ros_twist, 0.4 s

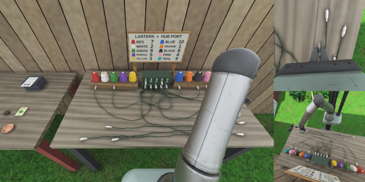R 416 -392 53, 6 -25 -97, -98 -20 0, 11. Base. Head 0 46. Camera 13 150 704, 70 0 -72, 0 -100 0

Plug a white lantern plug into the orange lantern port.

twist: {linear: {x: 0.135, y: 0.069, z: 0.097}, angular: {x: 0.00, y: 0.00, z: 0.66}}
gripper: {position: 0.000}
cmd_vel: {linear: {x: 0.000, y: 0.000}, angular: {z: 0.000}}
head: {pan: 0.00, tilt: 0.00}
